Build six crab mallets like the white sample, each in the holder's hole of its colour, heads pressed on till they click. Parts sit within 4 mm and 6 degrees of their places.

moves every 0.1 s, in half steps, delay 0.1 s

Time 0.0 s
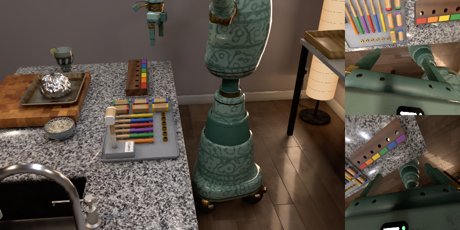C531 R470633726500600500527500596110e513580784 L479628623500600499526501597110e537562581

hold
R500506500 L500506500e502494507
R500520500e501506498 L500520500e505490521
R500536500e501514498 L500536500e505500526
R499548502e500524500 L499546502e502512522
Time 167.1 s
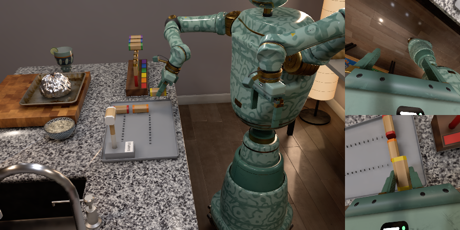C531 R476686614450587497494500600034e498629687 L566644484500600500467501594110e635568492

R470430576
R472434579
R471440581
R469444585
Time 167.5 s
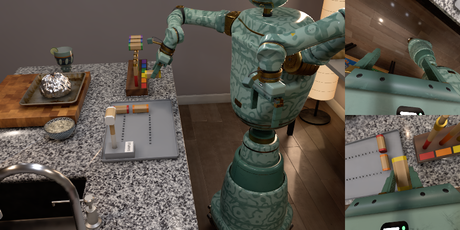C531 R471673628450587497494500600034e508622703 L566644484500600500467501594110e635568492

R467446586
R466452588
R467458590
R466464592
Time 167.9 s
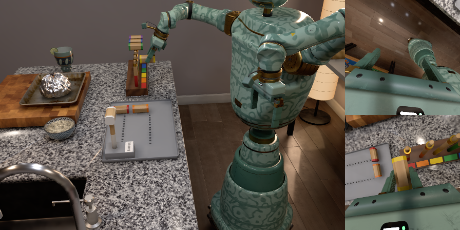C531 R463660649450587497494500600034e520620716 L566644484500600499467501594110e635568492

R466468594
R465476596
R466484594
R470492583
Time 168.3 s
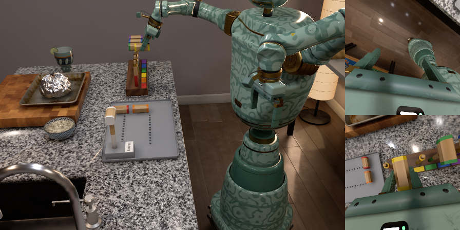C531 R456653669450587497494500600034e530620724 L566644484500600499467501594110e635568492

R477498566
R486500535
hold
hold
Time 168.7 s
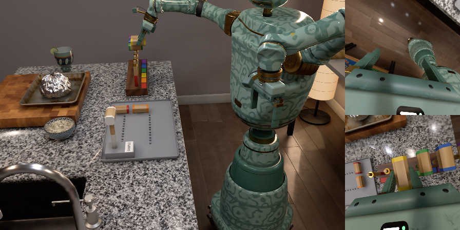C531 R451652683450587497494500600034e535620726 L566643484500600499467501594110e635568492

R503498499
R500500500
R487514499
R477528498
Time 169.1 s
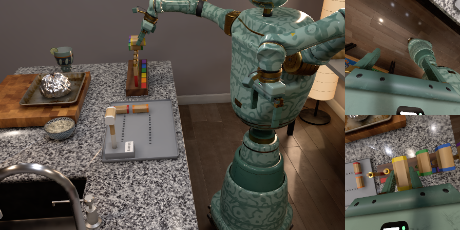C531 R451652683450587497494500600034e535620726 L566644484500600499467501594110e635568492

R478530500
R487528499
R496526500499498502500
R500524500
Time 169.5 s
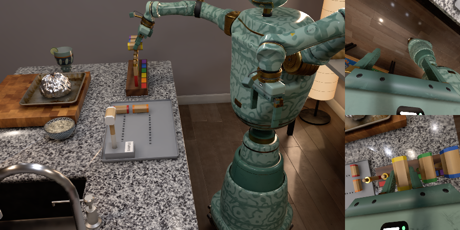C531 R446658683450587497494500600034e533621725 L566644484500600499467501594110e635568492

R500514500
hold
hold
hold
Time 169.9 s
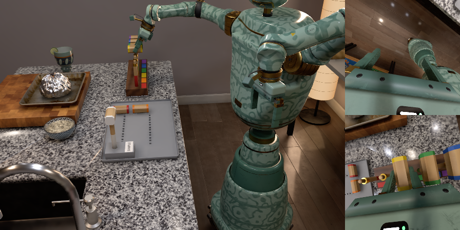C531 R446661683449586497494500600034e533621725 L566644484500600499467501594110e635568492

R502516501
R502530501
R500532500
R502532501
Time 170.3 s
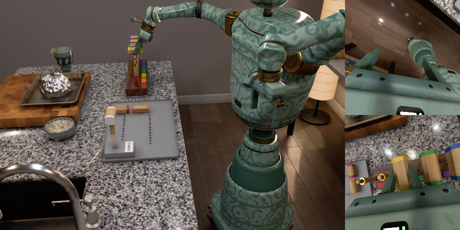C531 R446664683449586497494500600034e533622726 L566644484500600499467501594110e635568492

R500528500
R499526504
R497514503
R497502503
